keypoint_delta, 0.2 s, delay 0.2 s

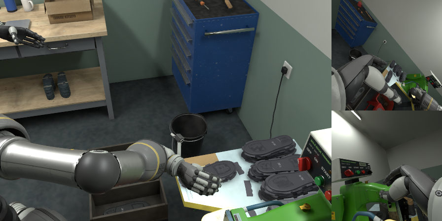R 137 711 522, 95 25 -19, -1 -57 -82, 20, tips 13 24 104, 18 56 105, 3 57 105, -11 58 102, -23 61 92. L -481 516 972, 74 20 -64, -57 -32 -75, 81, tips 13 10 103, 18 -89 104, 3 -89 105, -11 -90 102, -24 -88 86. Camera 1857, -1 66 76, 100 1 0

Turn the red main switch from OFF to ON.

R548465462512450543513442535t499496501i500503500m500501500r500500500l500500500 L500500500
